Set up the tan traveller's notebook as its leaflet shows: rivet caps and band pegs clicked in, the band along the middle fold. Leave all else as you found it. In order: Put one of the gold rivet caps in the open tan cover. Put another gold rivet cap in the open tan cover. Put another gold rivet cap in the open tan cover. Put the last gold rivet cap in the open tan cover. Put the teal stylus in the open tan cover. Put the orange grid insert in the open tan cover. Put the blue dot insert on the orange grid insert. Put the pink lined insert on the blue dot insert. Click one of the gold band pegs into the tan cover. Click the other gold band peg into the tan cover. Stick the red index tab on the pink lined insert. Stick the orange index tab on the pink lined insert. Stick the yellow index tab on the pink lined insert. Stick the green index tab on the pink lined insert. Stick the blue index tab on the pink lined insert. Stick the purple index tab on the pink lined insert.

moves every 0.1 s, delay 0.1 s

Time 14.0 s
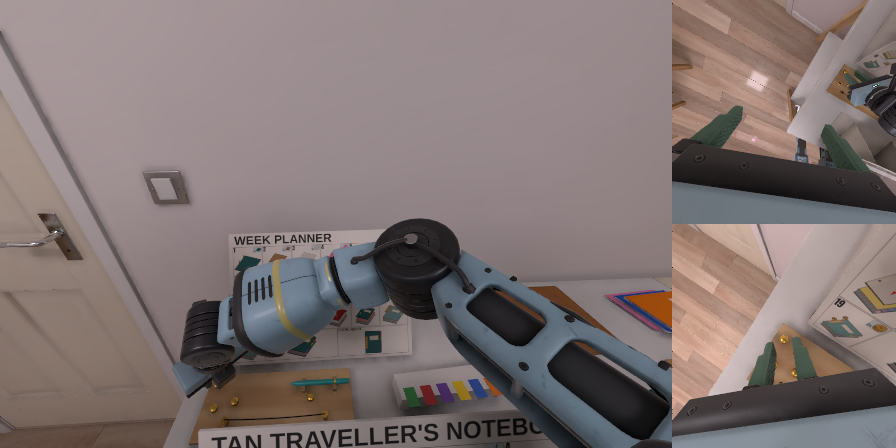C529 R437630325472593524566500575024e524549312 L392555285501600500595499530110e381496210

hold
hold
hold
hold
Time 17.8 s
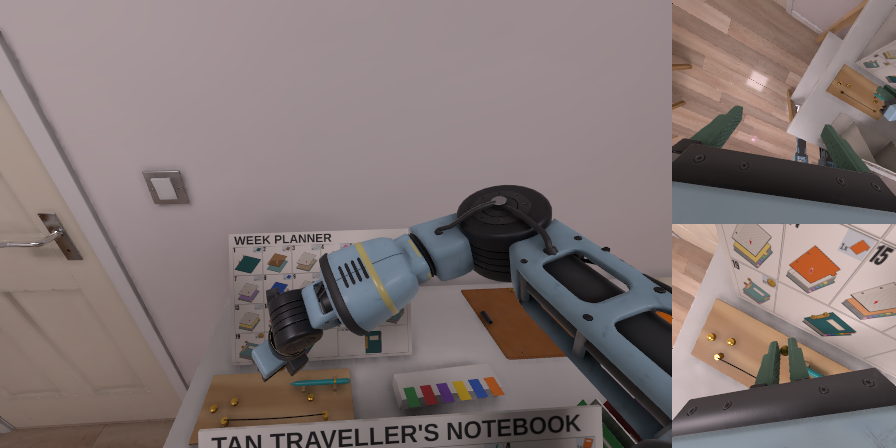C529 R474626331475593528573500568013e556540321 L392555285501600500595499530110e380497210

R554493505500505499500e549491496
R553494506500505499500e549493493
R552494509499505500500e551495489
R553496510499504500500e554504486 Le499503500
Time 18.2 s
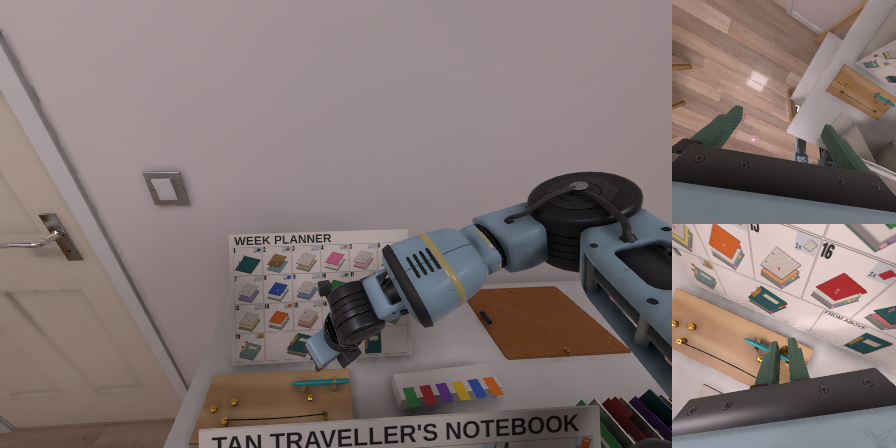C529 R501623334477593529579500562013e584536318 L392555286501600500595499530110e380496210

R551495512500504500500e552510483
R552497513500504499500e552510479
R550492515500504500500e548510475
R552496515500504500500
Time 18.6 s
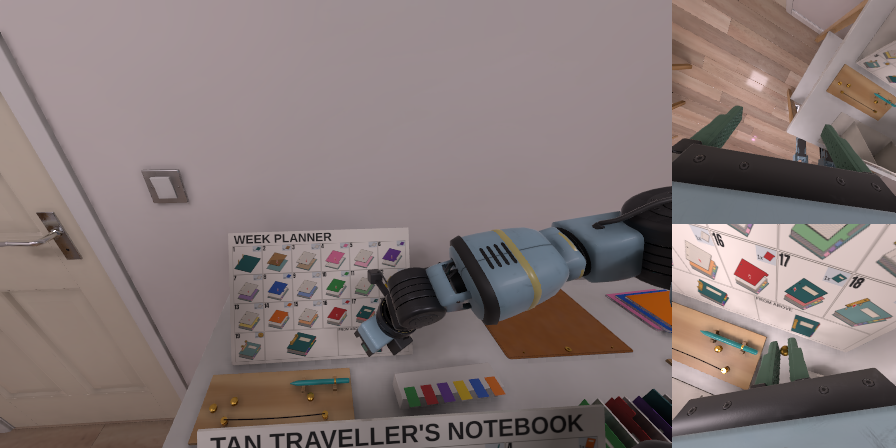C529 R524620340479593530582500557013e608539309 L392554285501600501595499530110e380497210

R552498516500504499500
R549496518500504499500
R548500522500504500500
R545503527501504500500
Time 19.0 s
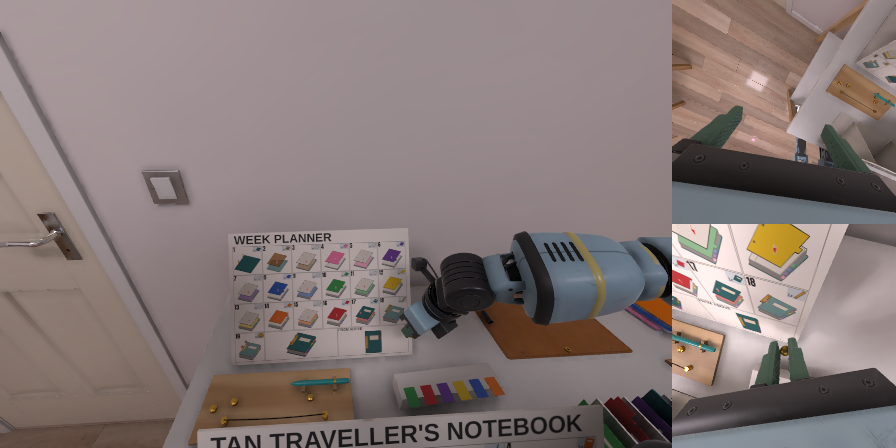C529 R547619347481593531586500552013e624543296 L392554285501600500595499530110e380497210

R543505531501504500500
R541506534500504500500
R541507536500504500500
R540508536501504500500
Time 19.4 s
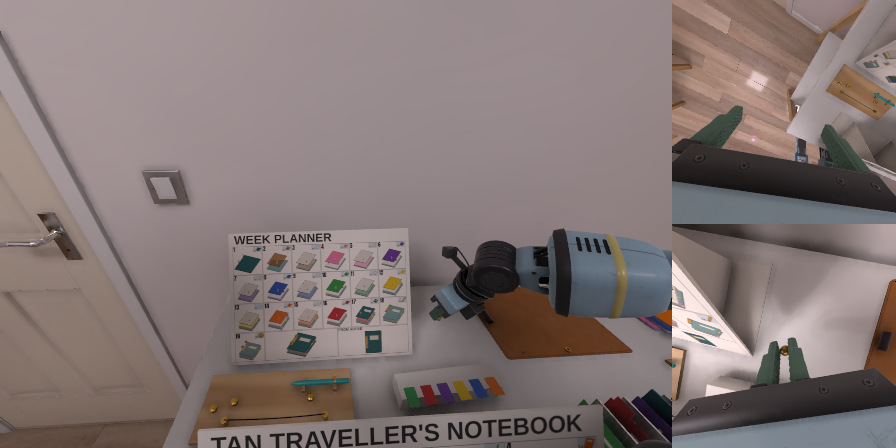C529 R566621361483593532588501547013e628546292 L392554285501600500595499530110e380497210

R540508535501505500500
R540507535501505500500
R540507536501504499500
R540507536501504499500e488504514
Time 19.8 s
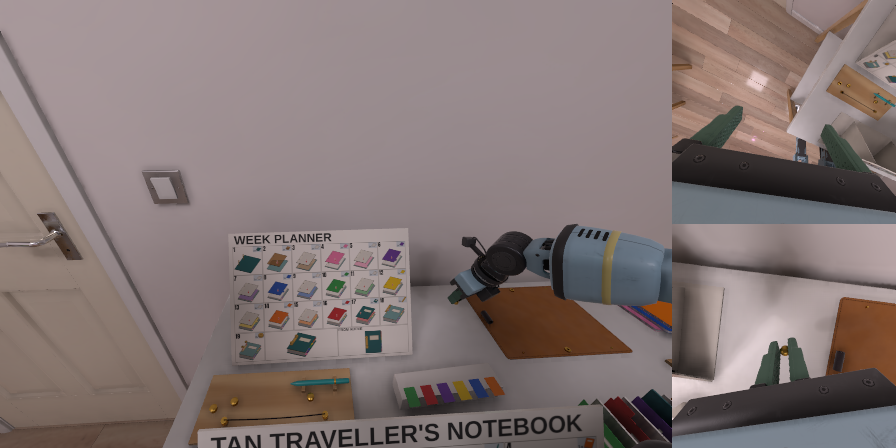C529 R584624376485593534591500541013e626548294 L392554285501600500595499530110e380497210

R541507535501504500500e486504515
R541507535501504500500
R537508532501504500500
R531509527500503499500
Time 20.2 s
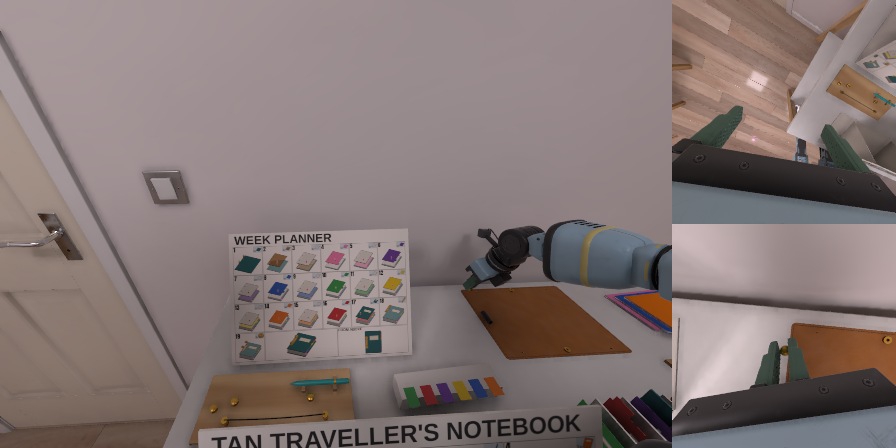C529 R600628390486593535593501536013e621550300 L392555285501600500595499530110e380497210

R520510518500502499500
R508511507
R502507502
hold
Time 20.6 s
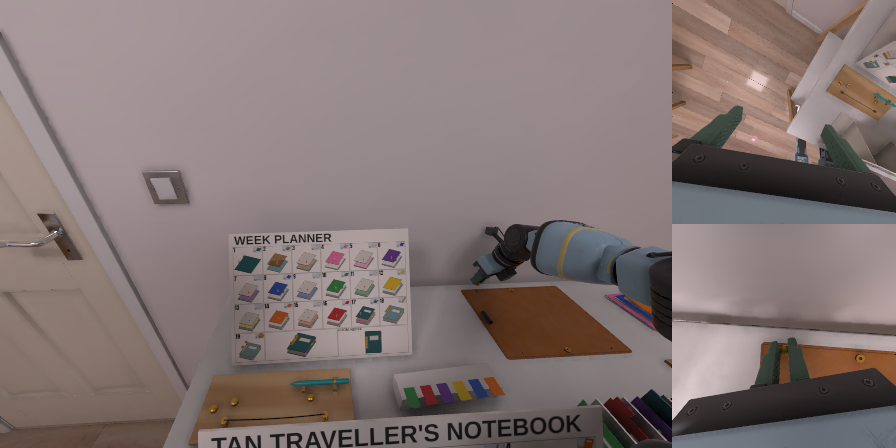C529 R609633398488593535594500533013e613557306 L392555285501600500595499530110e380497210

hold
hold
hold
R501504496
R502508493
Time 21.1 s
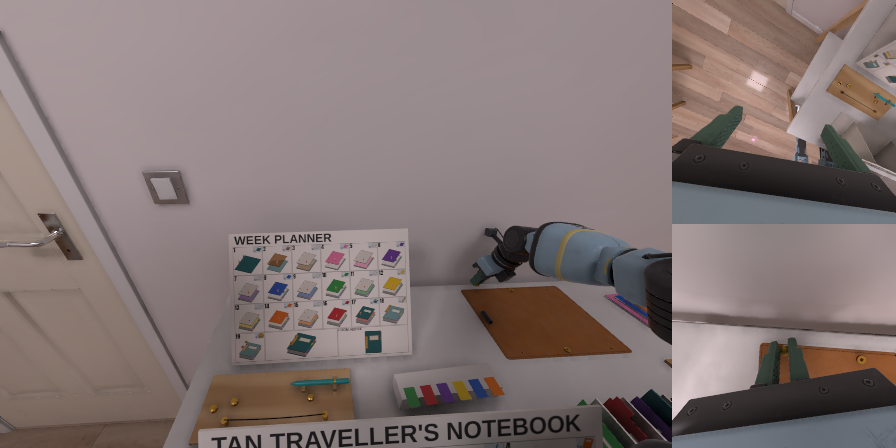C529 R609633398488593535594500533013e613557306 L392555285501600500595499530110e380497210

R502509494
R500507498
R499506500
R499504501
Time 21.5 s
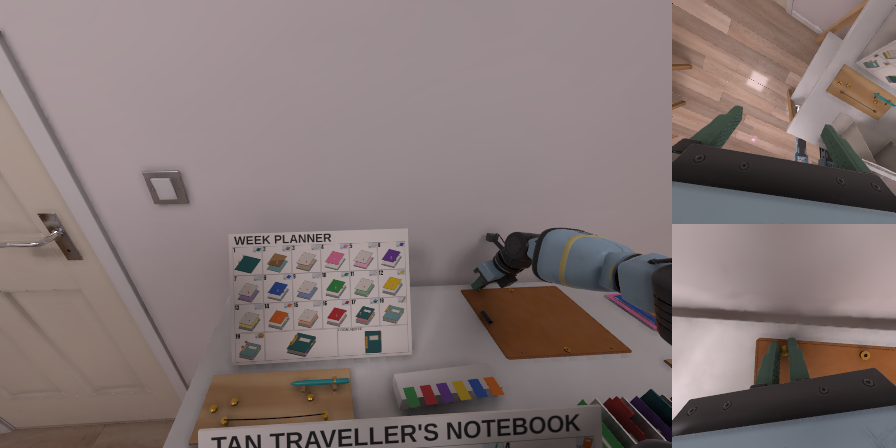C529 R610636396488593535594500533013e614558305 L392555285501600500595499530110e380497210

R500503500
hold
hold
hold
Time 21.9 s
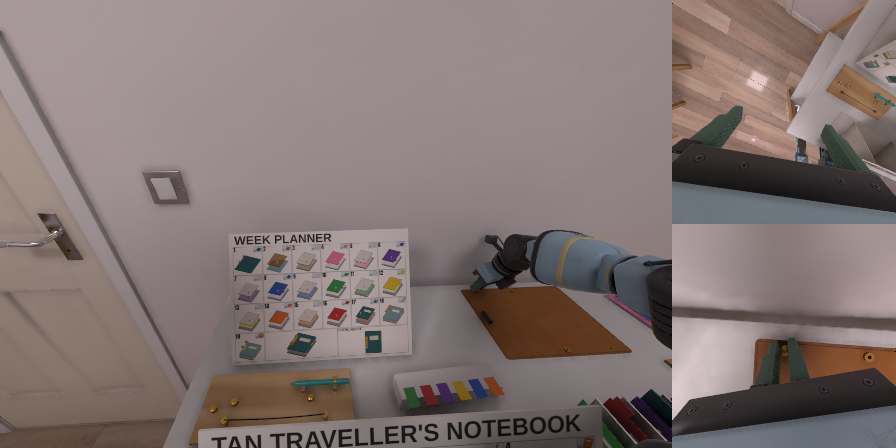C529 R610637396488593535594500533013e614559305 L392555285501600500595499530110e380497210

R500503500
R500505499
R500507499
R501509499
R501505499
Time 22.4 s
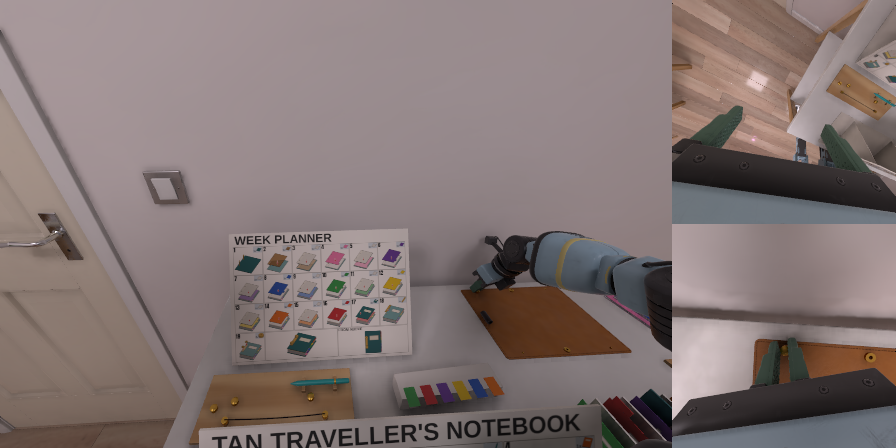C529 R610638397488592536594500533013e613560305 L392555285501600500595499530110e380497210

R501500499
R500499499
hold
hold
